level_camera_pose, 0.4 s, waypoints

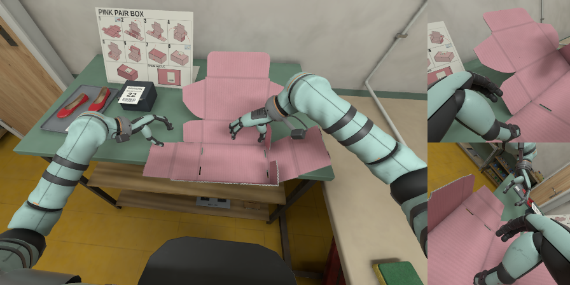R 95 434 331, -2 100 3, -98 -3 18, 64, tips 13 1 104, 18 78 106, 4 78 105. L -159 466 364, 59 80 -8, -33 15 -93, 50, tips 12 -8 104, 18 -71 105, 3 -70 105. Base. Head 6 50. Camera 1407, -1 81 58, 100 1 0
R524609333498600503402497518064t500500500i500500500m500500500 L460616341559580492467515407050t500500500i500500500m500500500 B500500500 E500500

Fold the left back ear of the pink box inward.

R519630334498600504402498517065t500499500 L460631364572569503500504400050 B501500500 E499500
